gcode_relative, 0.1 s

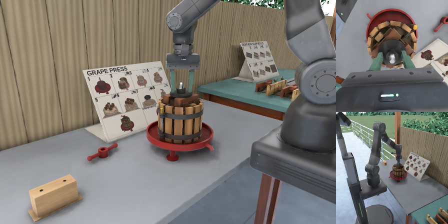R 458 112 226, 1 0 -100, 64 77 0, 50. Base. Camera -105 741 440, 67 -67 -34, -70 -71 2

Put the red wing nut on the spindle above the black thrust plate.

G91 G1 X-0.5 Y0.0 Z8.1
